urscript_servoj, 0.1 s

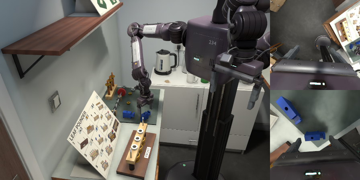R joints 70 78 -124 121 -42 -28 25, 245 -316 77, 0 0 -100, -99 -10 0, 99. L joints -12 146 29 101 -83 55 126, 431 298 575, 0 0 -100, 0 -100 0, 110. Torso joints 945. Base. Camera 975 542 930, -52 -68 -52, -78 62 -4
servoj([1.2258, 1.3636, -2.1704, 2.1078, -0.7287, -0.4900, 0.4425]) # right
rq_move(24) # right
servoj([-0.2036, 2.5547, 0.5049, 1.7616, -1.4459, 0.9562, 2.1984]) # left
rq_move(0) # left
set_torso([0.945])
set_base([0.000, 0.000, 0.0000])

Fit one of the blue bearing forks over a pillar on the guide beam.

servoj([1.1362, 1.3211, -2.1192, 2.0541, -0.6931, -0.4961, 0.4299]) # right
servoj([-0.2034, 2.5561, 0.5045, 1.7598, -1.4470, 0.9577, 2.1964]) # left
